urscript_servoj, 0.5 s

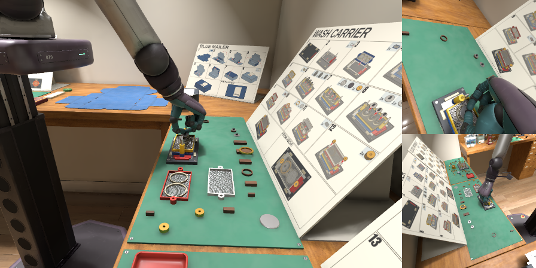R joints 34 62 32 107 43 2 -109, 511 32 922, -6 -6 -100, 70 71 -8, 0, tips 18 35 106, 19 53 107, 7 44 64, -10 43 57, -21 41 52. Torso joints 855. Base. Camera 690 -547 1186, -21 89 -39, 97 24 3
servoj([0.5878, 1.0792, 0.5615, 1.8632, 0.7454, 0.0332, -1.9018])
rq_move(255)
set_thumb([0.018, 0.035, 0.106])
set_index([0.019, 0.053, 0.107])
set_middle([0.007, 0.044, 0.064])
set_ring([-0.010, 0.043, 0.057])
set_little([-0.021, 0.041, 0.052])
set_torso([0.855])
set_base([0.000, 0.000, 0.0000])

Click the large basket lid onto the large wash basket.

servoj([0.5883, 1.0972, 0.5618, 1.8547, 0.7393, 0.0270, -1.9052])
set_thumb([0.018, 0.040, 0.104])
set_index([0.019, 0.051, 0.106])
set_ring([-0.010, 0.042, 0.057])
